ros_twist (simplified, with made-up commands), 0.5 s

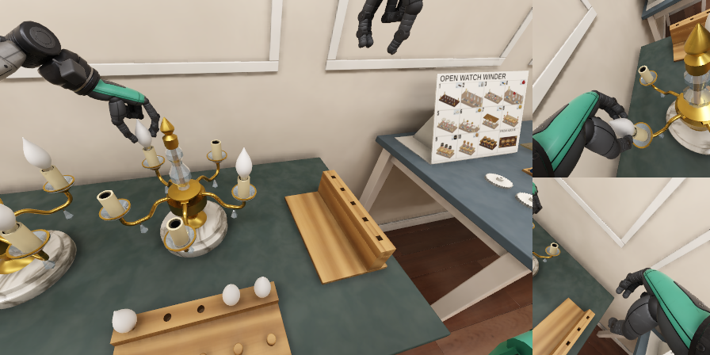R 537 -330 464, 1 1 -100, 98 20 1, 44, tips 15 17 124, 24 76 125, 6 76 125, -10 40 66, -21 39 60. L 680 149 248, -3 -2 -100, -57 82 0, 28, tips 16 -26 124, 23 -68 125, 7 -69 125, -10 -41 58, -21 -41 52. Base. Head -14 32. Camera 155 -23 518, 73 -21 -65, -24 -97 4

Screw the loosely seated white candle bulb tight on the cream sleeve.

right_twist: {linear: {x: 0.000, y: 0.000, z: 0.000}, angular: {x: 0.00, y: 0.00, z: 0.00}}
right_gripper: {position: 0.044}
right_thumb: {thumb_x: 0.000, thumb_y: 0.000, thumb_z: 0.000}
right_index: {index_x: 0.000, index_y: 0.000, index_z: 0.000}
right_middle: {middle_x: 0.000, middle_y: 0.000, middle_z: 0.000}
right_ring: {ring_x: 0.000, ring_y: 0.000, ring_z: 0.000}
right_little: {little_x: 0.000, little_y: 0.000, little_z: 0.000}
left_twist: {linear: {x: 0.002, y: -0.001, z: 0.000}, angular: {x: 0.02, y: -0.01, z: 0.05}}
left_gripper: {position: 0.027}
left_thumb: {thumb_x: 0.001, thumb_y: 0.025, thumb_z: 0.007}
left_index: {index_x: 0.002, index_y: -0.014, index_z: 0.003}
left_middle: {middle_x: 0.000, middle_y: -0.011, middle_z: 0.004}
left_ring: {ring_x: -0.001, ring_y: 0.001, ring_z: 0.000}
left_little: {little_x: 0.000, little_y: 0.000, little_z: 0.000}
cmd_vel: {linear: {x: 0.000, y: 0.000}, angular: {z: 0.000}}
head: {pan: 0.00, tilt: 0.00}
